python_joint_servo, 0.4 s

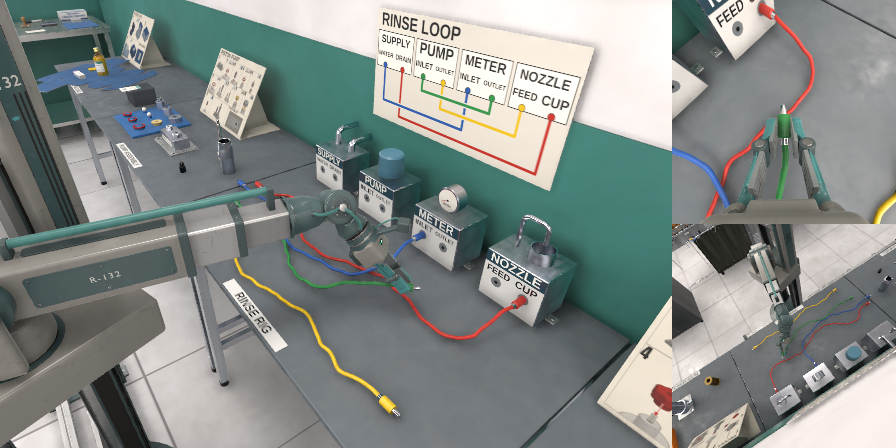R joints -61 90 75 70 -28 -58 44, 482 589 88, 60 27 -75, 41 -91 1, 16. Torso joints 619. Base. Camera 800 -63 726, -50 66 -56, 79 61 0
arm.servo_j([-1.061, 1.572, 0.075, 0.070, -0.482, -1.015, 0.770])
arm.gripper.move(0.016)
torso.move(0.619)
base.move(0.000, 0.000, 0.000)

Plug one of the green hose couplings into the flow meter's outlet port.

arm.servo_j([-1.011, 1.574, 0.087, 0.081, -0.052, -0.856, 0.080])
arm.gripper.move(0.000)
